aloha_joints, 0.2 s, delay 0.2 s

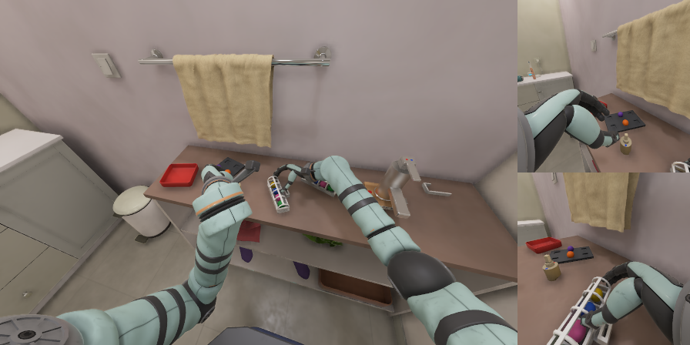R joints 65 8 -25 54 88 -67 27, 607 96 40, -37 60 -71, 86 51 -1, 63, tips 14 1 105, 17 77 105, 3 77 105. L joints 34 0 -17 141 7 -147 134, 470 212 194, 71 -6 -70, -23 -96 -16, 30, tips 12 -18 104, 18 -60 105, 3 -60 105. Torso joints 181. Base. Camera 187 25 520, 67 23 -71, 27 -96 -6
[0.590, 0.001, -0.294, 2.458, 0.130, -2.567, 2.333, 0.37, 0.012, -0.018, 0.104, 0.018, -0.060, 0.105, 0.003, -0.060, 0.105, 1.136, 0.145, -0.436, 0.945, 1.539, -1.176, 0.477, 0.78, 0.014, 0.001, 0.105, 0.017, 0.077, 0.105, 0.003, 0.077, 0.105, 0.181, 0.000, 0.000, 0.000]

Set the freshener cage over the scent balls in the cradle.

[0.590, 0.002, -0.293, 2.457, 0.131, -2.566, 2.333, 0.36, 0.012, -0.018, 0.104, 0.018, -0.060, 0.105, 0.003, -0.061, 0.105, 1.123, 0.139, -0.436, 0.940, 1.525, -1.152, 0.458, 0.60, 0.013, 0.016, 0.105, 0.018, 0.068, 0.106, 0.004, 0.073, 0.105, 0.181, 0.000, 0.000, 0.000]
